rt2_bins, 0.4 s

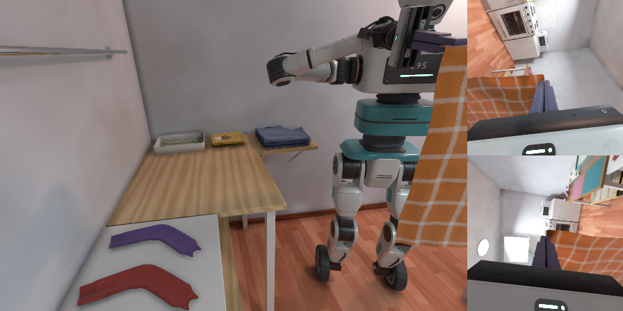R 565 -138 1307, 98 17 -13, -14 0 -99, 2. L 564 133 1307, 98 -17 -13, 14 0 99, 2. Base. Camera 1138 -454 1322, -90 -19 -40, -19 98 -6

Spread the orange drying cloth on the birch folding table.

0 128 128 128 128 128 128 255 128 128 128 128 128 128 255 65 128 128
